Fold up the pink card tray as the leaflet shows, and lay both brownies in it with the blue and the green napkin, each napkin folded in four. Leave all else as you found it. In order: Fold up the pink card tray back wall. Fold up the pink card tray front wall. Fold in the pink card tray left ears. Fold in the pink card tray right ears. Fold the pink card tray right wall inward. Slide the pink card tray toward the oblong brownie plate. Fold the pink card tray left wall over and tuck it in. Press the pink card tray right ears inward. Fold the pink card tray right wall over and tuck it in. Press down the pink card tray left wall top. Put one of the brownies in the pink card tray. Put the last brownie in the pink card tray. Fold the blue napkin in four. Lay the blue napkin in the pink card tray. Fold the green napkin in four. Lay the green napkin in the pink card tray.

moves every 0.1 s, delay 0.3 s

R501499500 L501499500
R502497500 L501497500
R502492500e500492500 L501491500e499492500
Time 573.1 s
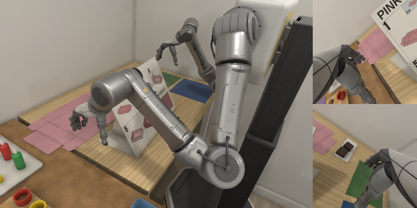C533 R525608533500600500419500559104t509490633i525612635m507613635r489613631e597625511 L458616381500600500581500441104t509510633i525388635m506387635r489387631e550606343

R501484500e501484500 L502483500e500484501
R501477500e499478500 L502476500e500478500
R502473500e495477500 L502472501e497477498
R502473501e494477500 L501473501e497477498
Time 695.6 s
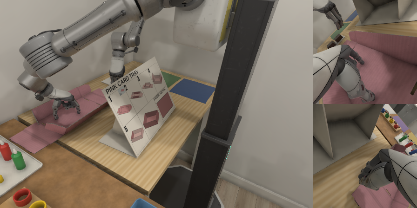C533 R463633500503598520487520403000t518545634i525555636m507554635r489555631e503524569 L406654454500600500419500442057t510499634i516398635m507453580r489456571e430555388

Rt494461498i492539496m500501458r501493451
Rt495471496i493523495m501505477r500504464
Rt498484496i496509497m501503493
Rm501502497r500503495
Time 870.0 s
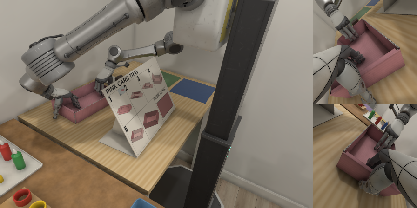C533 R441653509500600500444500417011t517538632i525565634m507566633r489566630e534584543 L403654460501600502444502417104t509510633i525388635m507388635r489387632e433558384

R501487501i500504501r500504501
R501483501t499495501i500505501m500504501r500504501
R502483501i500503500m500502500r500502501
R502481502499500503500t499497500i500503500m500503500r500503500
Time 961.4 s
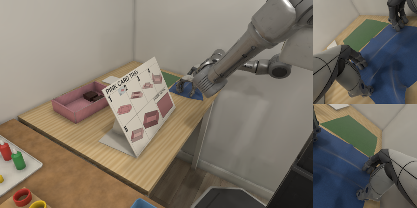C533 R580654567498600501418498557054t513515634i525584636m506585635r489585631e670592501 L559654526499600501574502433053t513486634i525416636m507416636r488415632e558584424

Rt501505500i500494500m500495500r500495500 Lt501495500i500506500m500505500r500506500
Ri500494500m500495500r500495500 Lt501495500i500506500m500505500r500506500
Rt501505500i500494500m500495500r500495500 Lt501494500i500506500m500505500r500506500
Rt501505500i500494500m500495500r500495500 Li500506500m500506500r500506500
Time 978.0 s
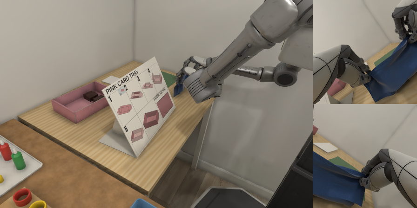C533 R561634564450582527428443539000t518544633i524558635m507560635r489554631e673597488 L546633522454582534566557451000t517458634i526445636m506445636r489449632e549585415

Rt500506498 Lt501489496
R500499498500500501500t500506498 Lt501489497
R504502497501500502500t500506498 L504502497501500500500t501489497
R509506495502500504500t500506498 L509507495502500502500t501489497
R513508494503500505500t500506498 L512510494502500503500t501489496
R514508494503500506500t500506498 L513510494502500503500t501489496
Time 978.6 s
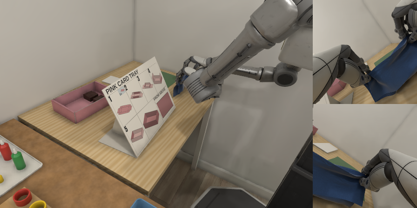C533 R560634564449582527428442539000t518544633i524558635m507560635r489554631e673597488 L546634522454582534566558451000t517458634i526445636m506445635r489449632e549585415

R514509495503500506500t500506498 L513510495502500502500t501490496
R513509495503500505500t500506498 L512511494502500502500t501489496
R512508494503500505500t500506498 L512511494502500503500t501489496
R513509494503500505500t500506498 L513511494502500503500t501489497
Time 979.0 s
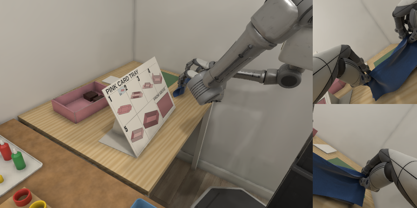C533 R565637562444577530432436537000t518544633i524558635m507560635r489554631e677598485 L550637520451579536564561453000t517458634i526445636m506445636r489449632e553587415

R513509494503499506500t500506498 L513510494502500502500t501489497
R513509494503499506500t500506498 L513510495502500502500t501489497
R509506496502500504500t500506498 L509507496t501489496
R504502498t500506498 Lt501489496
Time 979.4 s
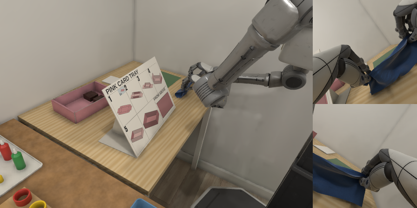C533 R570641560438571533437430534000t518544633i524558635m507560635r489554631e681598483 L555642518448576539561565455000t517458634i526445636m506445635r488449632e558589415

Rt500506498 L500500498t501490496
Rt500506498 Lt501489496
Rt500506498 Lt501489496
Rt500506498 Lt501489497
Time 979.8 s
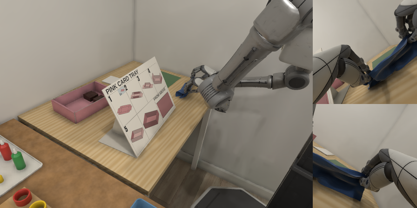C533 R574643559434566535442425532000t518544633i524558635m507560635r489554631e684598483 L559645517447574540560567456000t517458634i526445636m506445635r489449632e562590416

R501497498501500501500t500506498 L501499499t501489497
R501494498503500504500t500506498 L503499498t501489497
R502490498504500507500t500506498 L505500497t501489496
R502489498504500508500t500506498 L506500496t501489496
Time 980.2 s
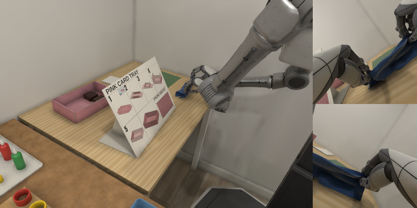C533 R574643559434567535442425532000t518544633i524558635m507560635r489554631e684598483 L559645517447575540560567456000t517458634i526445636m506445635r489449632e562590416

R503489497504500509500t500506498 L507501496t501490496
R503489497505500509500t500506498 L507501496t501489496
R502490498505500507500t500506498 L505500497t501489496
R501493498503500504500t500506498 L503499498t501489497
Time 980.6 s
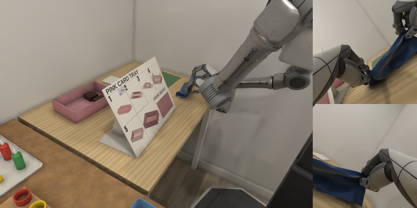C533 R574639559428558538449419528000t518544633i524558635m507560635r489554631e685598482 L561646516447575540560567456000t517458634i526445636m506445635r489449632e564590415

Rt500506498 Lt501489497
R500499499t500506498 Lt501489497
Rt500506498 Lt501489496
Rt500506498 Lt501489496
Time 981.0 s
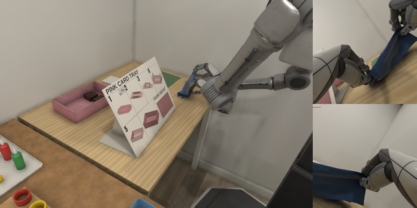C533 R575636559424549541456413523000t518544633i524558635m507560635r489554631e685598482 L563646516447575540560567456000t517458634i526445636m506445635r489449632e565591415

Rt500506498 Lt501490496
Rt500506498 Lt501489496
R503501498t500506498 L501500498t501489496
R506504496t500506498 L504500497t501489497
R509505495499500499500t500506498 L506501497t501489497e501498504
R510505495t500506498 L507501497t501489497e500497505
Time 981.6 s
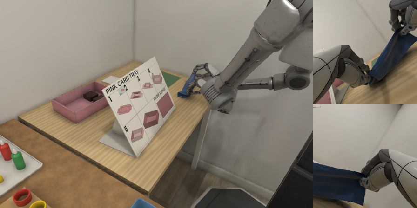C533 R575636559423549541456413523000t518544633i524558635m507560635r489554631e685598482 L563646516447575540560567456000t517458634i526445636m506445635r488449632e565591415

R510506496t500506498 L506500497500500499500t501489496e499498505
R509507496t500506498 L506500496t501489496e500498504
R509506496500500499500t500506498 L506501496499500499500t501490496e501499503
R509505495t500506498 L506501497t501489496
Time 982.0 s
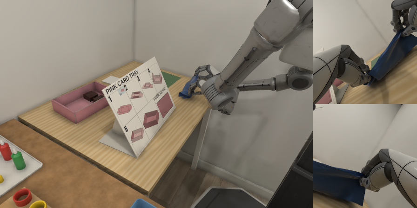C533 R579639557424551541456414524000t518544633i524558635m507560635r489554631e687598481 L566647515447575540560567456000t517458634i526445636m506445636r489449632e565590416

R509506495500500499500t500506498 L506501497t501489496
R509506495t500506498 L506500496t501489497
R509506496499500499500t500506498 L506501496499500499500t501489497
R509506496t500506498 L506501497t501489497
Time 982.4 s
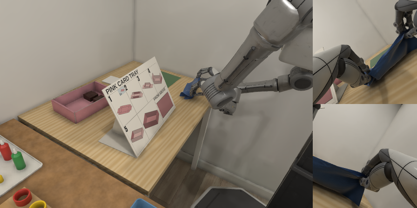C533 R582642556424551541455414524000t518544633i524558635m507560635r489554631e689598480 L568648514448576539561565455000t517458634i526445636m506445635r489449632e566590417

R506504497t500506498 L504500498t501489496
Rt500506498 Lt501489496
R500499498t500506498 L500499498t501490496
Rt500506498 Lt501489496
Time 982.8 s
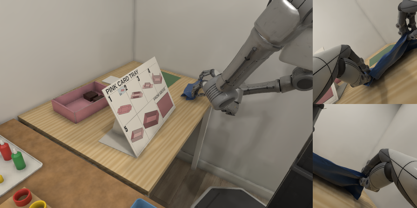C533 R586645555425553540454415525000t518544633i524558635m507560635r489554631e692597479 L571648513448577538561564454000t517458634i526445636m506445636r489449632e567591416

Rt500506498 Lt501489496
Rt500506498 L500499499t501489497
R503500498500500499500t500506498 L501499499t501489497
R507501497499500498500t500506498 L503500497500500499500t501489497
R511502495499500497500t500506498 L504501495499500498500t501489496
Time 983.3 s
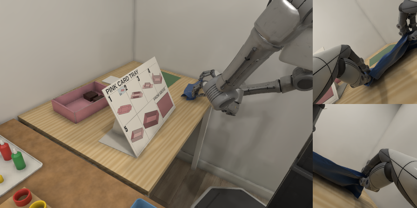C533 R586645554425553540454415525000t518544633i524558635m507560635r489554631e692597479 L571648513448577538561564454000t517458634i526445636m506445635r489449632e567591416

R513503494499500497500t500506498 L505501494499500498500t501489496
R512503495498500496500t500506498 L505500494499500498500t501490496
R509503497497501494500t500506498 L505501494498500498500t501489496
R505503498496501492500t500506498 L505501495498500498500t501489496
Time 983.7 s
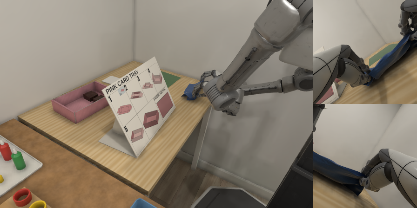C533 R589646554426555540452416526000t518544633i524558635m507560635r489554631e694597478 L572649512449578538562563454000t517458634i526445636m506445636r488449632e568591415

R503503498495501491500t500506498 L505501495499500498500t501489497
R504503499495502491500t500506498 L504501495499500498500t501489497
R504503498495502491500t500506498 L504501494499500498500t501489497
R503502498496501492500t500506498 L504500495499500498500t501489496
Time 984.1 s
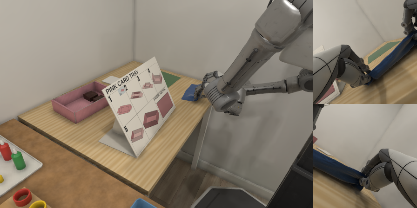C533 R593648552432562538445422530000t518544633i524558635m507560635r489554631e698597476 L574650510452580536564560452000t517458634i526445636m506445635r489449632e568592414

R502500499t500506498 L503500497t501490496
Rt500506498 Lt501490496
Rt500506498 Lt501489496
R500499499t500506498 Lt501489497
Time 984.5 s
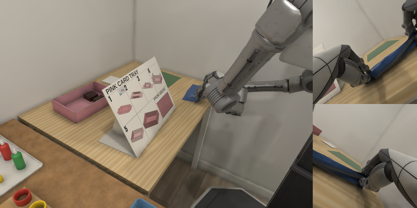C533 R595650552441573534437432537000t518544633i524558635m507560635r489554631e700597473 L576650508454582535566558452000t517458634i526444636m506445635r489449632e568593413

R499499499499500498500t500506498i500496499r500501500 L499499498499500499500t501490497r500499500
R499498499496500493500t500501499i500500499m500501499r500504500 L499498498496500495500t500496499i498501499m500498500r500494500
R499497500495500491500t499496501i500503500m500502500r500507500 L499498499495500493500t500498499i499499499m500497499r500493500
R499497500496501492500t498491501i500508500m500506500r500508499 Lt499504500i499493500m500492500r500493499
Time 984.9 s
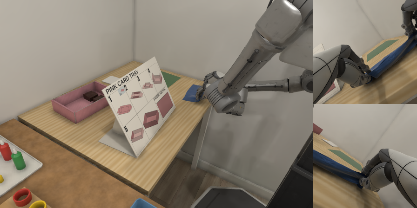C533 R595650552442574534436433537000t518544633i524558635m507560635r489554631e700596473 L577650509454582535566557451000t517458634i526444636m506445635r489449632e568593413

R499497499497500494500t499493502i500505501m500503501r500507500 L500498499t500502500i500497499m500496500r500495500
R500497499498500496500t499493501i500506501m500505501r500507500 Lt499505500i500494499m500495500r500494500
R500497499498500496500t500497500i500502500m500502500r500504501 Lt500502500i500497500m500498500
R499498499498500496500t499495500i500505500m500505500r500505500 L500498499t499505500i500495500m500495500r500494500
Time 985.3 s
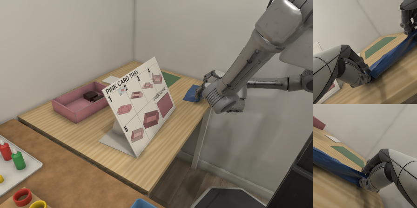C533 R595650552450581529430442541006t517540634i525562635m507563635r489561631e700596474 L576650508460587530570550449001t517458634i525441636m506441635r488442631e567593412

R501498498498500497500t499493500i500507500m500507500r500507500 L502498498t499507500i500493500m500493500r500492500
R505497495499501498500 L506497496t498510500i500491500m500490500r500490500
R509496493 L511497495t499507500e503500502
R511496491500502500500 L514496494e502499505
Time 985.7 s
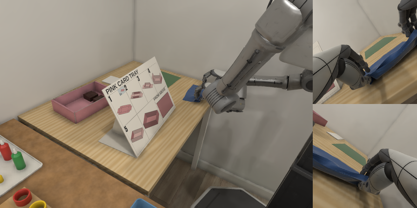C533 R595650552455585526426448543018t516533634i525568635m507568635r489568631e700596475 L576650508460586530570550449011t516463634i525436635m506436635r488435631e567593412

R512496491 L514497494e502498505
R511497491500502500500 L513497494e503498505
R509494494499502498500t500499500i500501500m500501500r500502500 L510493496499500498500t500502500i500498500m500499500r500498500e500498504
R504486496497501495500i500502500m500502500 L505485498496500495500e491498501
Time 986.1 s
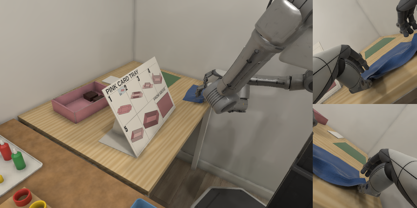C533 R598649550457586526426450545030t515528635i525574635m507574636r489574631e703596472 L580649507460586530570550449029t515472634i525427635m506426635r488426631e567593412

R500477499495501492500i500501500 L500477499493501492500t500503500i500497500m500498500r500498500
R498473500494501490500t500497500i500502500m500502500r500502500 L498474500493502491500m500498500r500498500
R498473500493502490500t500498500r500501500 L498473500493502490500t500503500i500498500m500497500r500498500
R498474499493502490500t499497500i500503500m500503500r500503500 L499474500493502490500i500498500r500498500
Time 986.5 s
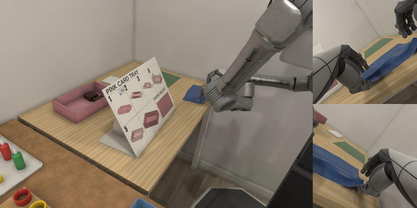C533 R602646548460588525426453548031t515527635i525575635m507575636r489575631e705596468 L585646505463588528571547447032t515473634i525425635m506425635r488424631e566592413

R499477499495501491500 L499478499494501492500i500498500m500498500
R499487499 L499487499t500501500
R499495499499500498500 L500495499e497497504
hold
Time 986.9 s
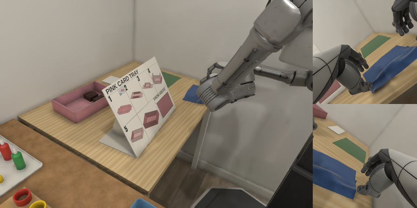C533 R602636548474595517421469553036t514525635i525577636m507577636r489577631e705595474 L584636506477595519575530441038t514476634i525423635m506422635r488422631e561591412

hold
R499504499498500497500t500498500i500501500m500501500r500501500 L496505499497500497500t499503500i500497500m500497500r500497500
R497509498496500494500t500499500i500501500m499500500r499500500e490502509 L491509500495501493500t500502500i500498500m500498500r500498500
R496511499495500492500t499496500i500503500m500503500r500503500e487502512 L489512501494501492500t499505500i500495500m500495500r500495500
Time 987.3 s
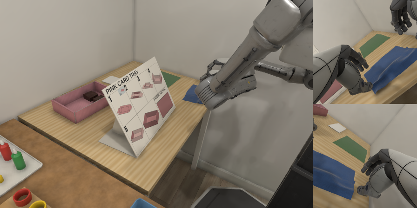C533 R602633548478597514420474554039t514523635i525578636m507579636r489579631e704594477 L584633506480596517576526440039t514477634i525421635m506421635r488421631e559590413

R495511499495499491500t500500499i500501500m500500499r500501500e487500514 L488511500494500492500t500502500i500499500m500499500r500498500
R496511498494499491500t500497500i500503500m500503500r500503500 L489511500494500492500t499504500i500496500m500496500r500496500
R496511498494499492500t500499500i500501500m500501500r500501500 L490511500494501492500t500501500i500499500m500499500r500499500
R496511498495500492500t499496500i500504500m500504500r500504500 L490511500494501492500t499504500i500496500m500496500r500496500
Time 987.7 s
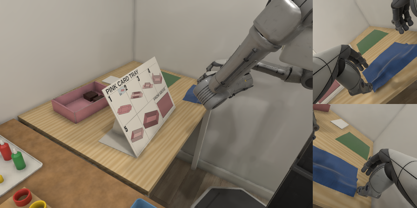C533 R601636547485598510419482555042t514522635i525580636m506580636r488580631e701595480 L582636506487599511577517438045t514480634i525418635m506418635r488418631e557590412

R496511498495500492500t500499500i500501500m500501500r500501500 L490511500494500492500t500502500i500499500m500499500r500499500
R496511498495499491500t499496500i500503500m500504500r500504500 L489511500494500493500t499504500i500496500m500496500r500496500
R496510498495499492500t499494500i500506500m500506500r500506500 L489511500495500493500t499507500i500493500m500494500r500493500
R497509499497500495500t499491500i500509500m500509500r500509500 L493510500497500495500t498509500i500490500m500491500r500490500
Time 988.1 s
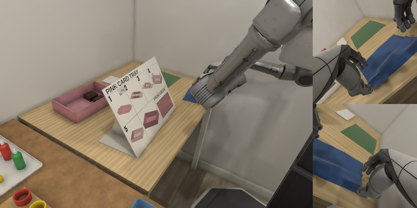C533 R600642547497600501417497555047t513519634i525582636m507582635r488583631e696594486 L578641506499600501577502437051t513483634i525415635m506415635r488415631e555589412

R499508499t498490500i500511500m500510500r500510500 L498508499t498510500i500490500m500490500r500490500
R501508498t499491500i500509500m500510500r500509500 L501507498
R501508498m500506500 L501507498
R500508498 L500508499
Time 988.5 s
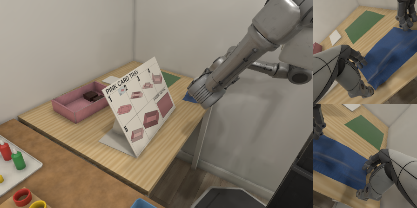C533 R599647547508600494417510555060t512513634i525589636m507589635r488590631e691594491 L574647506508599494577490437066t512490634i525407635m506408635r488407631e554589412

R499508499 L500509499e499499503
R499508499 L500508499
R500507499 L499507499
L500504498
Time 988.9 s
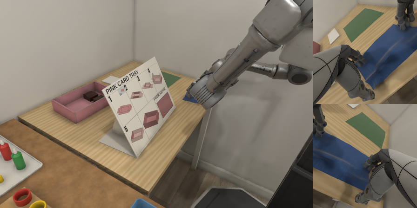C533 R599650546508599494417510555078t511504634i525598636m507598635r488599631e690595490 L575650506509599494577489437080t511497634i525401635m506401635r488401631e555589412

L500501498
hold
R500501499
hold
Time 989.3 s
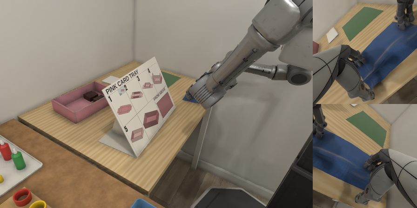C533 R599653546508600495417510555078t511504634i525598636m507598635r488599631e690595489 L574653506508599494577490437080t511497634i525401635m506401635r488401631e554589412

R503501497 L502501498m500500501
R507501496 L504501497
R509500495m499500501 L506501496i499501500
R509500495 L506501495
R509501495 L506501495
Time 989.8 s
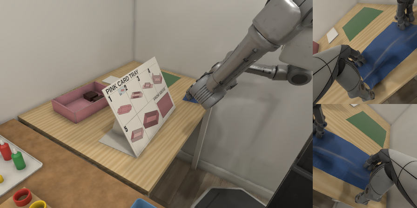C533 R599653546508600495417509555079t511504634i525598636m507599635r488599631e690595489 L575653506508600494577490437080t511497634i525401635m506401635r488401631e555589412

R508501495 L505501496i501500500m500502501
R506501496
Rm500498500 L502501498
Lm500502500
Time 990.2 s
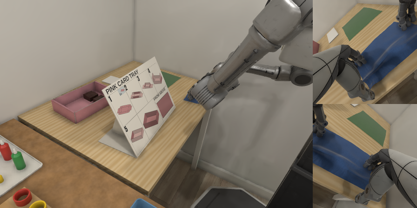C533 R602653545508600495417509555079t511504634i525599636m506600635r488599631e693595487 L577653505508600495577491437080t511497634i524402635m507400635r488401631e556590412

Rm501498500
Lm500502500
Rm500498501
R501494498 L500494498
R501487498t500499500r500499500 L500487498i500501500m500502500r500501500
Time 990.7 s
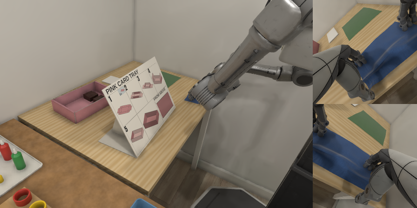C533 R604653544508600495417509555079t511504634i525598636m506599635r488599631e695595487 L577653505508600494577490437080t511497634i525402635m506401635r488401631e556590411

R501487499500500501500t500502500i500496500m500496500r500496500 L502488499500501501500t501496500i500504500m500504500r500504500
R501493500501499502500t501503500m500496500r500495500 L504494499502501503500i500505500m500504500r500505500
R502498500502499503500i500496500m500495500r500495500 L505498499503501503500t501496500i500505500m500505500r500505500
R503499500503500504500t501503500i500496500m500495500r500495500 L505499499503501503500t501495500i500505500m500505500r500505500
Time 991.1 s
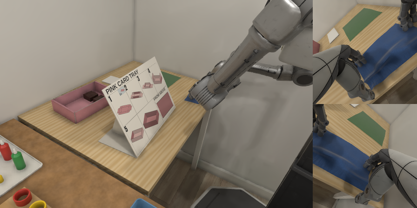C533 R604650544508600495417509555078t511503634i525598636m506597636r488598631e695595487 L578650505508599494577490437078t511497634i525402635m506403635r488401631e556590411

R503499500503500504500t501506500i500496500m500495499r500495500 L505499500503501503500i500505500m500505500r500505500
R502499500503500504500t501509500i500495500m500495499r500495500 L505499500503501504500t501495500i500505500m500505500r500505500
R502500500502499504500t502510500i500496500m500495500r500495500 L505500500503501504500t501494500i500505500m500505500r500505500
R502500500502499504500t501508500i500495500m500494500r500495500 L505500500503501503500i500505500m500505500r500506500
